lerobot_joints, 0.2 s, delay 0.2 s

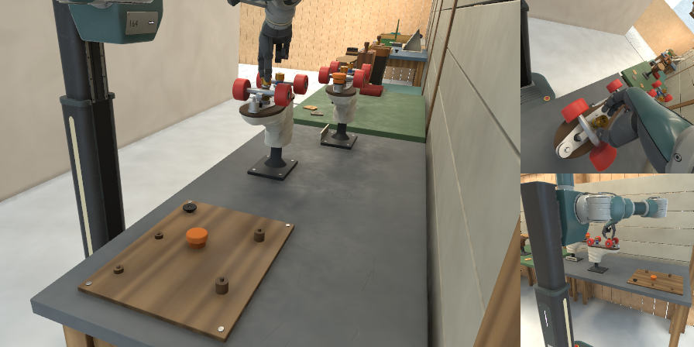R joints 91 36 -91 94 123 -71 -64, 481 -3 1042, 0 0 -100, -44 90 0, 31, tips 15 24 124, 24 70 125, 6 70 125, -10 40 66, -21 39 59. Torso joints 735. Base. Camera 814 -921 1199, -32 86 -40, 93 36 5
{"j1.pos": 91.0, "j2.pos": 35.8, "j3.pos": -90.7, "j4.pos": 93.5, "j5.pos": 123.3, "j6.pos": -71.1, "j7.pos": -64.0, "grip.pos": 32, "thumb_x.pos": 15.4, "thumb_y.pos": 24.1, "thumb_z.pos": 124.4, "index_x.pos": 24.2, "index_y.pos": 69.6, "index_z.pos": 125.3, "middle_x.pos": 6.5, "middle_y.pos": 69.7, "middle_z.pos": 125.1, "ring_x.pos": -9.8, "ring_y.pos": 40.3, "ring_z.pos": 66.1, "little_x.pos": -21.2, "little_y.pos": 38.9, "little_z.pos": 59.3, "t1.pos": 734.6, "forward.pos": 0.0, "left.pos": 0.0, "turn_left.pos": 0.0}

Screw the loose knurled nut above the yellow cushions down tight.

{"j1.pos": 90.0, "j2.pos": 31.9, "j3.pos": -90.1, "j4.pos": 88.2, "j5.pos": 125.4, "j6.pos": -79.5, "j7.pos": -76.6, "grip.pos": 32, "thumb_x.pos": 15.3, "thumb_y.pos": 24.2, "thumb_z.pos": 124.3, "index_x.pos": 24.2, "index_y.pos": 69.5, "index_z.pos": 125.3, "middle_x.pos": 6.5, "middle_y.pos": 69.6, "middle_z.pos": 125.1, "ring_x.pos": -9.9, "ring_y.pos": 40.3, "ring_z.pos": 66.3, "little_x.pos": -21.0, "little_y.pos": 39.0, "little_z.pos": 58.5, "t1.pos": 736.3, "forward.pos": 0.0, "left.pos": 0.0, "turn_left.pos": 0.0}
